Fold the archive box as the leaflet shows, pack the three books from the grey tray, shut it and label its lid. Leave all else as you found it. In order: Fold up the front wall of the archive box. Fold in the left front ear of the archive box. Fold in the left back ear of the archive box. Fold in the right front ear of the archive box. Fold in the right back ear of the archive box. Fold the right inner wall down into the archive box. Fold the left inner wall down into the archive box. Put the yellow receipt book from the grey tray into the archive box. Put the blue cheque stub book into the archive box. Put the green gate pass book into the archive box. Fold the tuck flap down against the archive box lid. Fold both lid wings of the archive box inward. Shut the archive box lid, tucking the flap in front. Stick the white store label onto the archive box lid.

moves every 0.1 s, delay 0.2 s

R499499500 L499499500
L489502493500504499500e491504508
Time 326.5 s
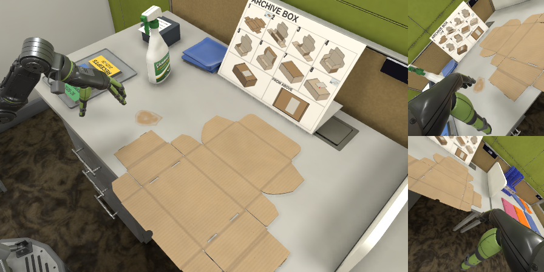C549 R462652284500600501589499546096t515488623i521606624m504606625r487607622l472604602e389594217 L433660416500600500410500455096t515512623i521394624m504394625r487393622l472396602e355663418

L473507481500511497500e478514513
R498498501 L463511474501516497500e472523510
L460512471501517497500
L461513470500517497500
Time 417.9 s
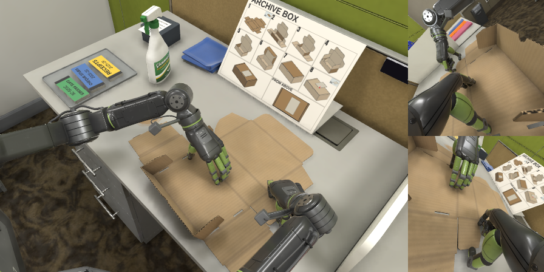C549 R551693356499600506484493598036t514512611i515581612m506544574r490540566l479539560e504651280 L505690385503600499430503571096t515512623i521395625m505395624r488393621l472396602e418665400

hold
R498502502t502502499
R498503502
R498503502t503502499
R498503502
Rt503502500
Ri500499500
hold
R497500503t504503500
R497498504
R497495504
R496493505
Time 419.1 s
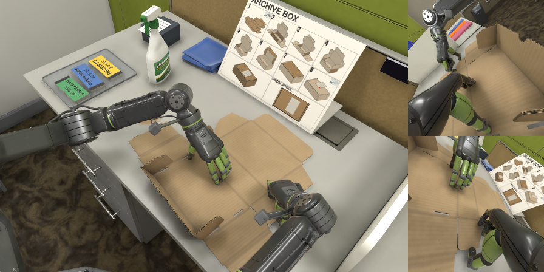C549 R550693356499600506484494598036t514512611i515581612m506544574r490540566l479539560e504651280 L505690385503600499430503571096t515512623i521395625m505395624r488393621l472396602e418665400

R496491505
R496491505t505504499
R496494505
Rt505505499
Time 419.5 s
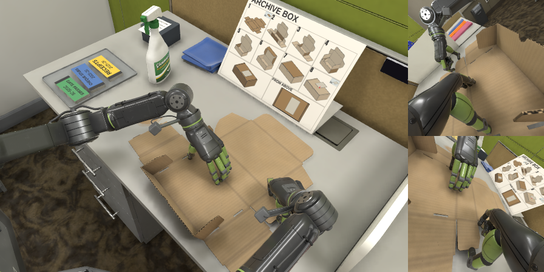C549 R550690357499600506483494598036t514511611i515581612m506544574r490540566l479539560e504650280 L505690385503600499430503571096t515512623i521395625m505395624r488393621l472396602e418665400

hold
hold
R496496505
R495494506t506506498
R494492507
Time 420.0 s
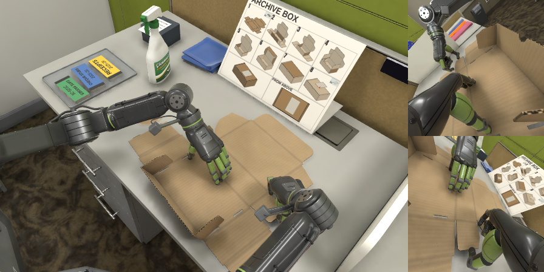C549 R550690357499600506483494598036t514511611i515581612m506544574r490540566l479539560e504650280 L505690385503600499430503571096t515512623i521395625m505395624r488393621l472396602e418665400

R493491508
R493490510
R492491511t506506499
R490491512e500496501
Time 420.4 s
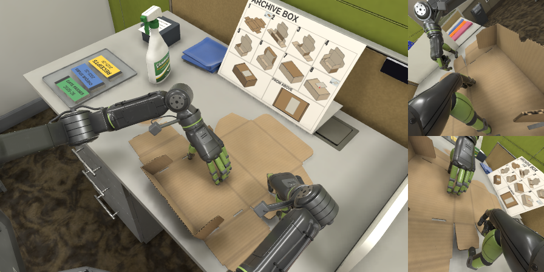C549 R549686358499600506484494598036t514512611i515581612m506544574r490540566l479539560e504649280 L505690385503600499430503571096t515512623i521395625m505396624r488393621l472396602e418665400

R489491513
R489492515t506506499
R488494516
R486495518t505506500
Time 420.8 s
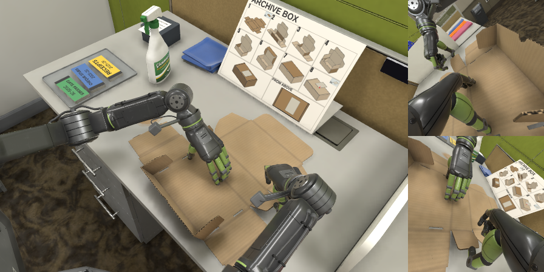C549 R547681361499600506483494598035t515512610i515581612m506544574r490540566l479539560e504646281 L505690385503600499430503571096t515512623i521395625m505395624r488393621l472396602e418665400

R485498520
R486497519t501502501
R486500518502501500500t499500501
R488506517505500501500t498499501
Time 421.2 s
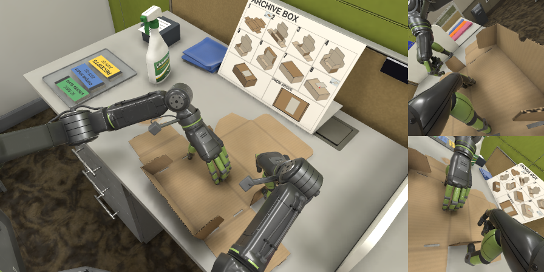C549 R541679369498600506483494598030t520517610i515581612m506544574r490540566l479539560e503645285 L505690385503600499430503571096t515512623i521395625m505394624r488393621l472396602e418665400

R489510515509500501500t498498501
R490512512510500501500t498498501
R491513510510500502500t498498501
R492514509509500502500t498498500
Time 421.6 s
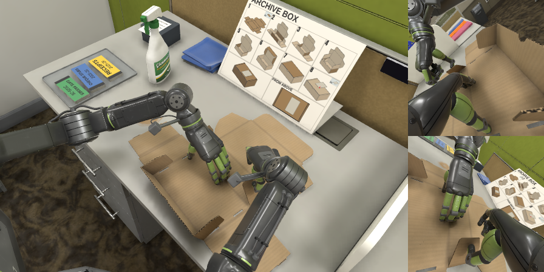C549 R536682376498599515484485597032t518515611i515581612m506544574r490540566l479539560e502649286 L505690385503600499430503571096t515512623i521395625m505394624r488393621l472396602e418665400

R494515507507500501500t498498500
R495516505505500500500
R497517504503500500500
R499513502t499499500
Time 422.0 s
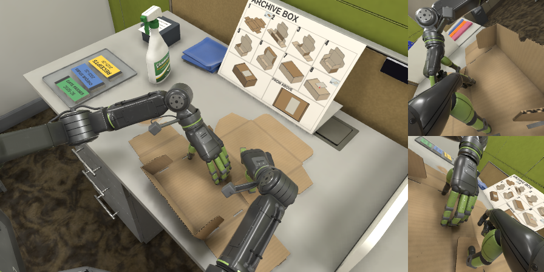C549 R533688380495596527484473595035t515513611i515581612m506544574r490540566l479539560e501658283 L505690385503600499430503571096t515512623i521395625m505395624r488393621l472396602e418665400

R499511501500500501500
R499500502498500501500e501495500
R500487501496500500500t500498503
R503474498495500500500
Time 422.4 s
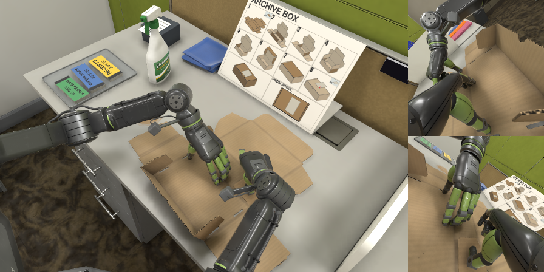C549 R532689380496596528484472595034t514513609i515581612m506544574r490540566l479539560e500660283 L505690385503600499430502571096t514512623i521395625m504395624r488393621l472396602e418665400

R505468494494500499500t501499501
R508469488493500499500t501500500
R510473482492500499500t501501499
R512478474494500499500
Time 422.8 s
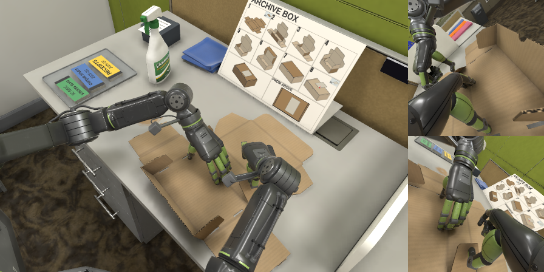C549 R533679379497598520484480597036t514511612i515581612m506544574r490540566l479539560e502652285 L505690385503600499430503571096t515512623i521395625m505395624r488393621l472396602e418665400

R513483467497500499500
R513489460499500500500
R512493456e510501465
R511498454
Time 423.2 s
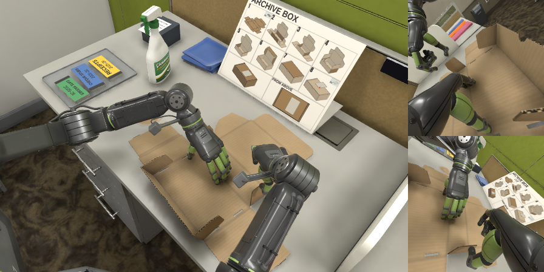C549 R539670366498599513484487598035t515512611i515581612m506544574r490540566l479539560e505646280 L505690385503600499430503571096t515512623i521395625m505395624r488393621l472396602e418665400

R509501454499499501500
R504507456499496501500
R500512458499492500500
R497519459498490500500
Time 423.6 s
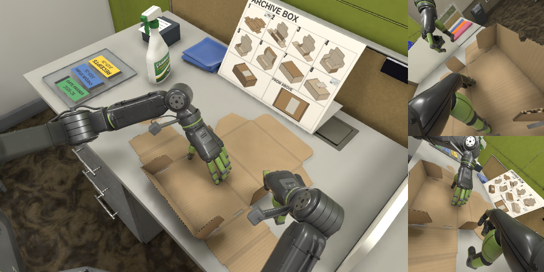C549 R544670346498599512483488598035t515512611i515581612m506544574r490540566l479539560e508648264 L505690385503600499430503571096t515512623i521395625m505395624r488393621l472396602e418665400

R494524460497489500500
R492526460497488500500
R493524463497489500500
R496515478498494500500
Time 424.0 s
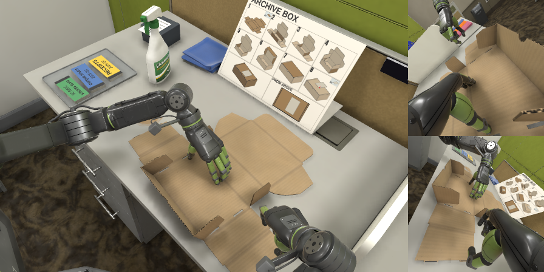C549 R542679327497600509468491594035t515512611i515581612m506544574r490540566l479539560e507653250 L505690385503600499430503571096t515512623i521395625m505395624r488393621l472396602e418665400

R498505493499498500500
hold
hold
R499510502e500501499
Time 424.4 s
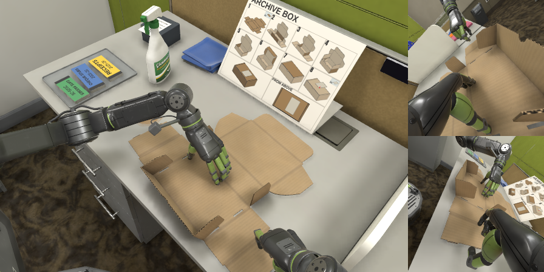C549 R540685319497600506460493592035t515512611i515581612m506544574r490540566l479539560e505656243 L505690385503600499430503571096t515512623i521395625m505395624r488393621l472396602e418665400

R498520503
R498522503
R498518504
R497510505
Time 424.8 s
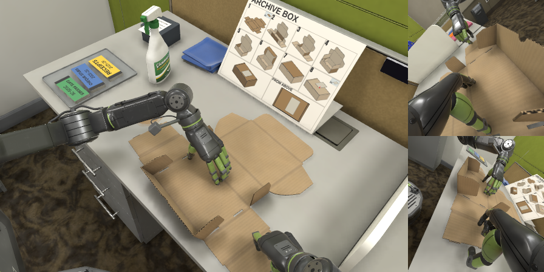C549 R540690319497600506460493592035t515512611i515581612m506544574r490540566l479539560e505657242 L505690385503600499430503571096t515512623i521395625m505395624r488393621l472396602e418665400

R496503505
R495503506
R495503506
hold
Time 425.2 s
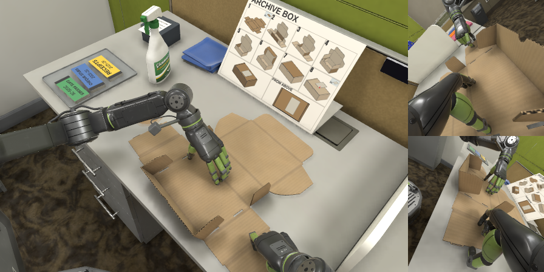C549 R539693321498600506460493592035t515513610i515581612m506544574r490540566l479539560e504659243 L505690385503600499430503571096t515512623i521395625m505395624r488393621l472396602e418665400

hold
R498503503
Rt502502501
R498503503
R497500503
R497498504t502503500
R497496504
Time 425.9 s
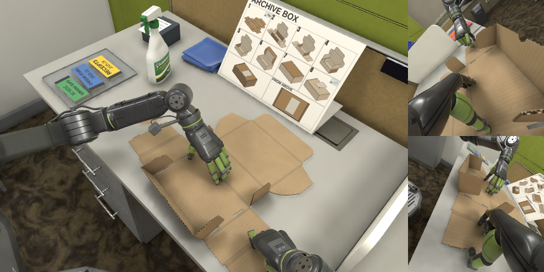C549 R538693322498600506461494592037t514511611i515581612m506544574r490540566l479539560e504659243 L505690385503600499430503571096t515512623i521395625m505395624r488393621l472396602e418665400

R497493504t503505499
R497491505
R496491505t503506498
hold
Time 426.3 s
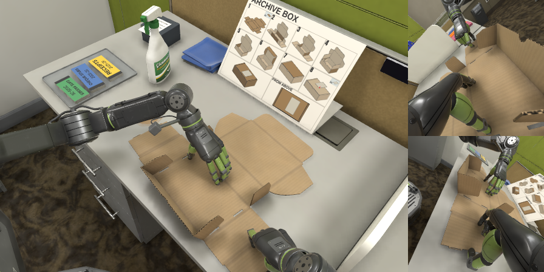C549 R538692322497600506460494592038t514510612i515581612m506544574r490540566l479539560e505659244 L505690385503600499430503571096t515513623i521395625m505395624r488393621l472396602e418665400

Rt503507497
hold
Rt502508497
R497498505
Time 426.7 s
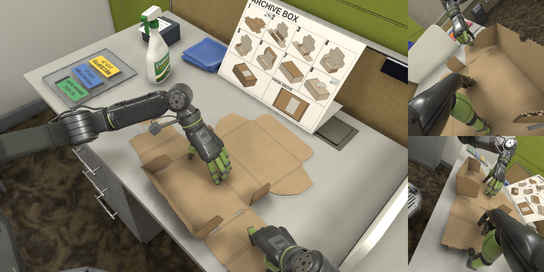C549 R538690323497600506460494592037t515510612i515581612m506544574r490540566l479539560e505658244 L505690385503600499430503571096t515513623i521395625m505396624r488393621l472396602e418665400

R497496506
R496493507t501508497
R495491508
R494491509
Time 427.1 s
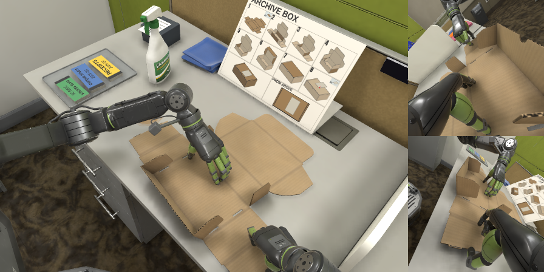C549 R538689323497600506460494592037t516511611i515581612m506544574r490540566l479539560e505658244 L505690385503600499430503571096t514513623i521395625m505396624r488393621l472396602e418665400

R493490510t500508497
R495489507t499500500
R495488506t499496502
R494488509t499495502
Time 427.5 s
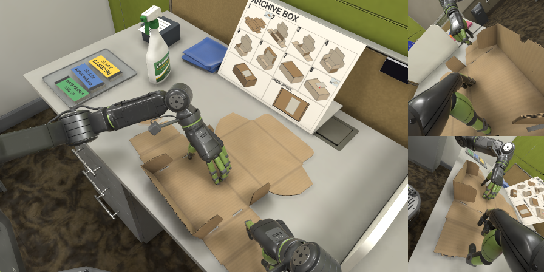C549 R536685326497600506460493591030t517518609i515581612m506544574r490540566l479539560e505657245 L505690386503600499430503571096t514512623i521395625m505395624r488393621l472396602e418665400

R491487512
R492489510
R505497494
R518507476
